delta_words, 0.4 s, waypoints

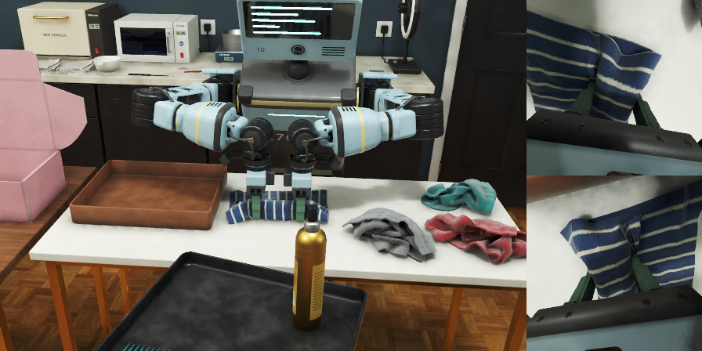R -12 661 1195, 1 100 -1, 5 1 100, 57. L 101 661 1186, 0 100 0, -4 0 -100, 58. Base. Camera 1477, 0 43 90, 100 -1 0

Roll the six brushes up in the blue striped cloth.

R up 1 near 1 tipnear 2 close 2 L up 1 near 2 tipnear 2 close 2
